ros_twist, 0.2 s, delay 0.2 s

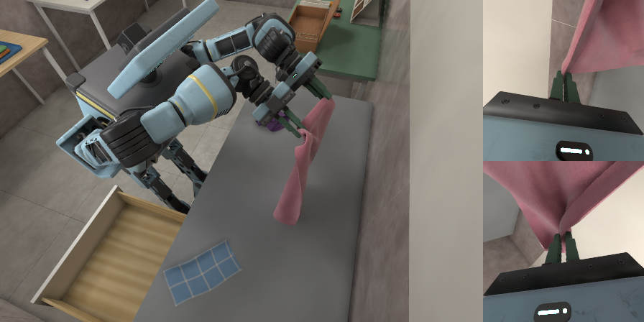R 611 -2 1280, 87 -13 -47, 38 78 49, 9. L 630 157 1277, 87 -9 -49, -48 5 -87, 5. Base. Camera 705 -457 1792, -30 49 -82, 88 47 -4

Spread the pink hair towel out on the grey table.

right_twist: {linear: {x: 0.000, y: 0.007, z: 0.012}, angular: {x: -0.02, y: -0.02, z: 0.00}}
right_gripper: {position: 0.007}
left_twist: {linear: {x: -0.001, y: 0.004, z: 0.013}, angular: {x: -0.02, y: -0.03, z: 0.00}}
left_gripper: {position: 0.005}
cmd_vel: {linear: {x: 0.000, y: 0.000}, angular: {z: 0.00}}
